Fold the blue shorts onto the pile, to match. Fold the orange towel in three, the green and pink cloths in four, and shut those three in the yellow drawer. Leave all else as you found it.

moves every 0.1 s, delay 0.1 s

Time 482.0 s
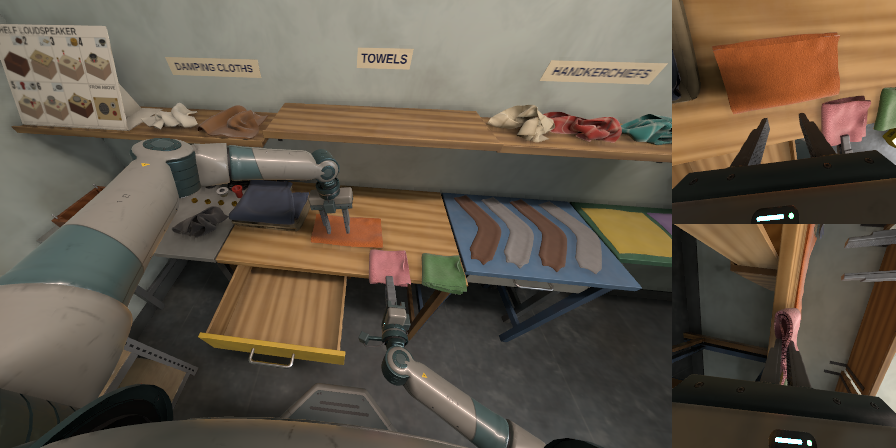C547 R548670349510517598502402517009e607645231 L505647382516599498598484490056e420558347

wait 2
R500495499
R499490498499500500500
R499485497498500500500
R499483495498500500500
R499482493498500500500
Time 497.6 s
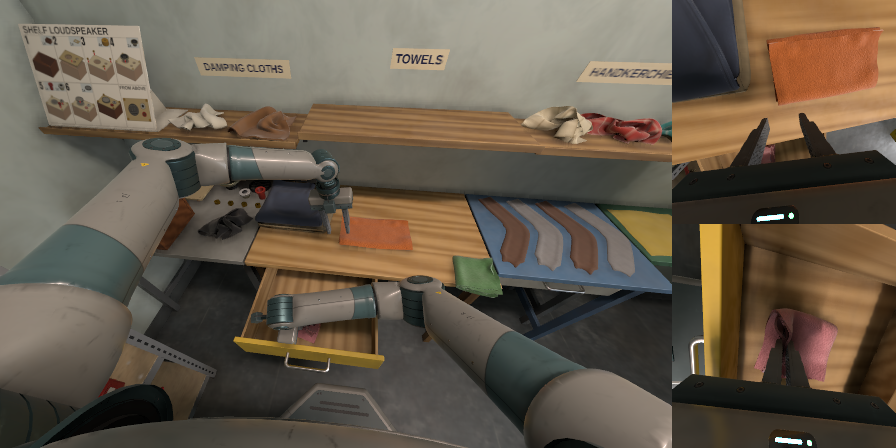C547 R470700320502598520509480598007e553622308 L505647382516599498598483490056e420558347

R501501517500497500500
R501501519
R501502521500497500500
R500502519
R501501514
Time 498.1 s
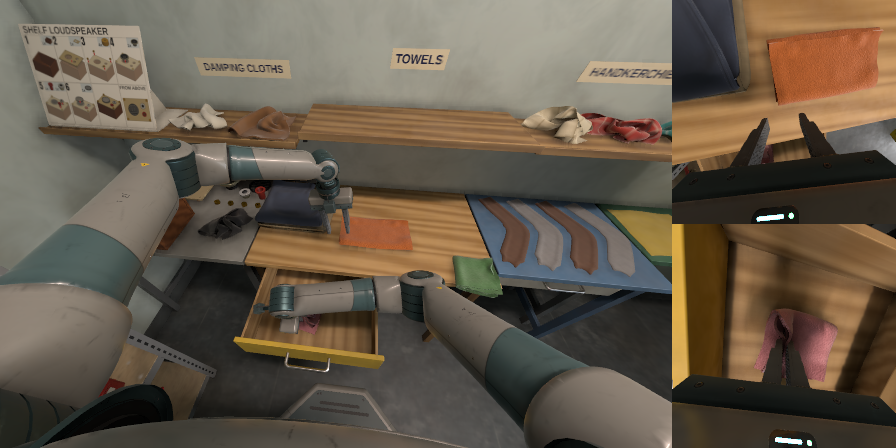C547 R470700327501598520505480598007e553620310 L505647382516599498598484490056e420558347

R501501507
hold
hold
R501500507502498500500
R501499513503498500500
R500499518504497500500
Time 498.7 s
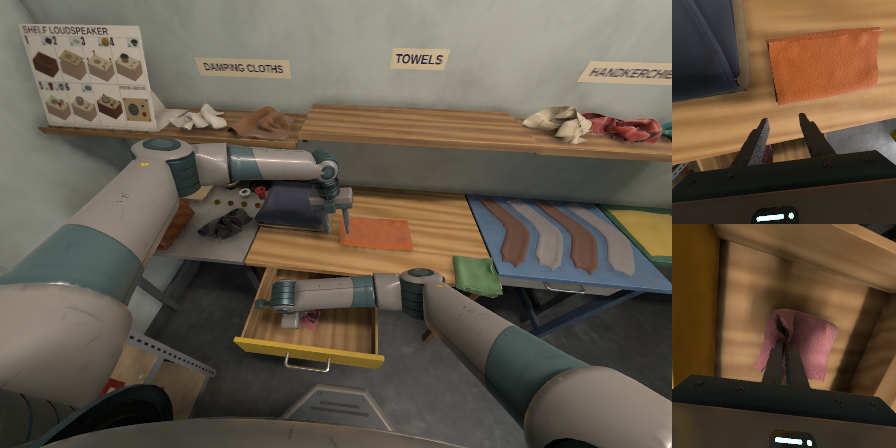C547 R470700330501598520505480598007e553619311 L505647382516599498598483490056e420558347

R500499519504497500500
R500499519503496500500
R500500518503496500500
R500500519503496500500
R500500519504496500500
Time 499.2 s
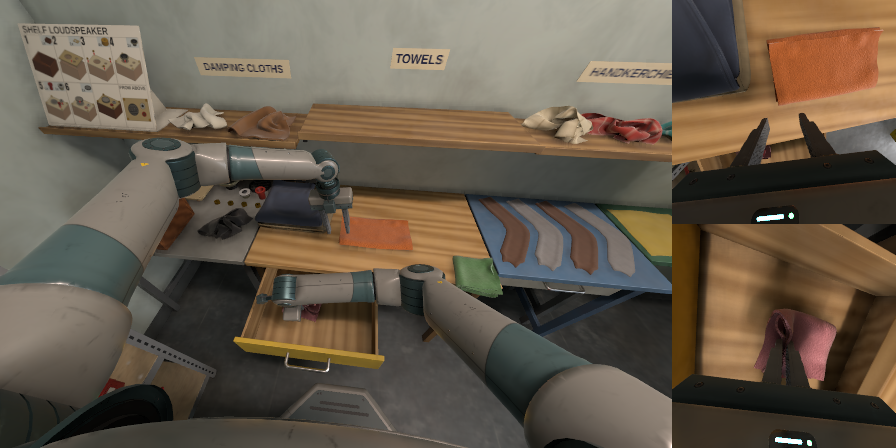C547 R470700337500597524501476597007e553617312 L505647382516599498598483490056e420558347

R500500520504496500500
R500500519504496500500
R500500519504497500500
R500500519504497500500
R500500519504496500500e498493505
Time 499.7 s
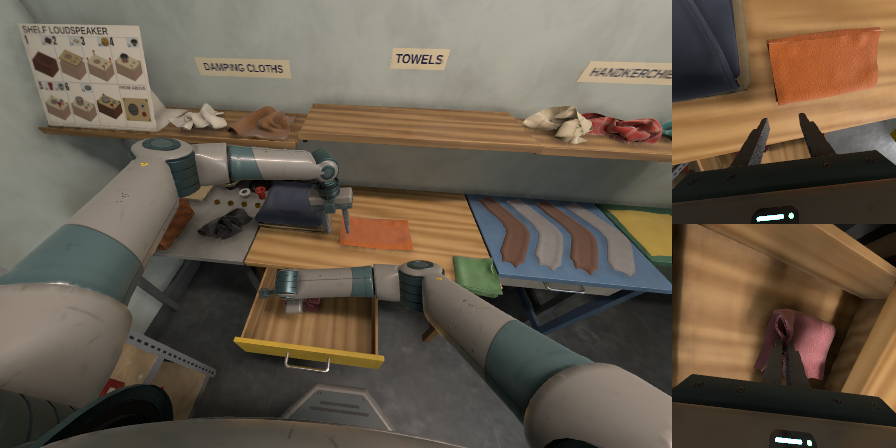C547 R469700345499596529496471596007e552615314 L505647382516599498598483490056e420558347

R500499518504496500500e499493505
R501499514e499494504
Re500497502
hold
hold
